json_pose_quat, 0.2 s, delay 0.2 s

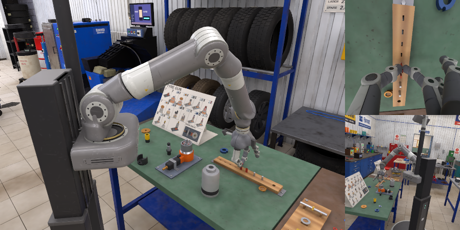R 631 171 62, 8 6 -99, 77 63 10, 0, tips 0 -12 176, 30 97 175, 0 9 178, -30 98 175. Base. Camera 229 -784 752, 8 91 -40, 100 -9 -2
{"arm": {"position": [0.631, 0.171, 0.062], "rotation": [0.023, 0.429, 0.902, 0.045], "gripper": 0.000, "thumb": [0.000, -0.012, 0.176], "index": [0.030, 0.097, 0.175], "middle": [0.000, 0.009, 0.178], "ring": [-0.030, 0.098, 0.175]}, "base": [0.000, 0.000, 0.000]}

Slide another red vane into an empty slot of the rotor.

{"arm": {"position": [0.631, 0.171, 0.090], "rotation": [0.023, 0.428, 0.902, 0.044], "thumb": [0.000, -0.002, 0.171], "index": [0.030, 0.095, 0.176], "middle": [0.000, -0.007, 0.171], "ring": [-0.030, 0.095, 0.176]}}
